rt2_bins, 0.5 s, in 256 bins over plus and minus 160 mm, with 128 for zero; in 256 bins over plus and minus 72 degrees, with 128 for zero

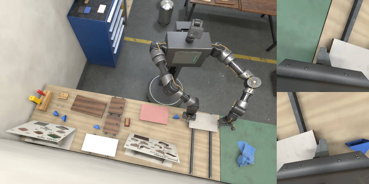R 605 58 41, 32 4 -95, -21 -97 -12, 0. L 650 357 38, 29 -13 -95, -7 -99 11, 0. Base. Camera 954 -408 1518, -40 1 -92, -1 100 1

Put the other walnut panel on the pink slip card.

0 105 132 128 116 118 134 255 105 130 128 137 115 122 254 128 128 128
